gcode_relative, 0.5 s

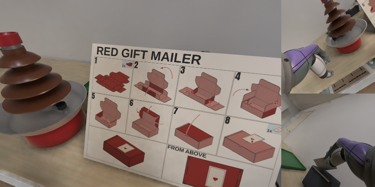R 731 -111 890, 66 56 -50, 38 32 87, 0, tips 15 43 123, 21 54 124, 5 53 125, -13 51 121. L 339 498 873, 9 -2 -100, -98 18 -9, 31, tips 15 -24 124, 21 -70 125, 4 -70 125, -13 -71 122. Base. Camera 230 12 1104, 80 11 -60, 13 -99 0

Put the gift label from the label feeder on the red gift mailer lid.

T1 G91 G1 X-6.0 Y-32.5 Z44.6 A0.0 B0.0 C0.0 S0.4
T2 G91 G1 X0.0 Y0.0 Z0.0 A0.0 B0.0 C0.0 S30.5
